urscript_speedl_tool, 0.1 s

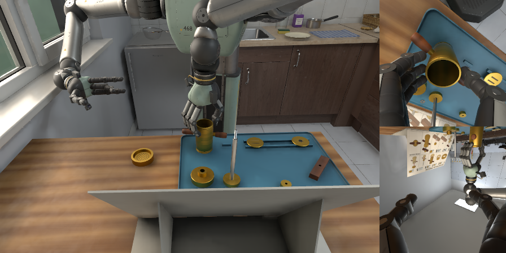R -313 339 714, 76 0 -65, 65 0 76, 86, tips 0 -53 145, 23 102 129, 0 51 146, -23 102 129. L 32 406 624, -1 100 2, 88 0 48, 54, tips 0 37 145, 23 -34 147, 0 -34 147, -23 -34 147. Base. Camera 505, -2 55 84, 100 3 0

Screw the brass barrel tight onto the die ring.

speedl(in_tool([0.000, 0.000, 0.000, 0.00, 0.00, 0.00]), a=5) # right
rq_move(80) # right
set_thumb([0.000, 0.000, 0.000]) # right
set_index([0.000, 0.000, 0.000]) # right
set_middle([0.000, 0.000, 0.000]) # right
set_ring([0.000, 0.000, 0.000]) # right
speedl(in_tool([0.000, 0.000, 0.000, 0.00, 0.00, 0.00]), a=5) # left
rq_move(178) # left
set_thumb([0.000, 0.015, -0.005]) # left
set_index([0.000, 0.014, 0.000]) # left
set_middle([0.000, -0.015, -0.005]) # left
set_ring([0.000, 0.014, 0.000]) # left
set_base([0.000, 0.000, 0.00])
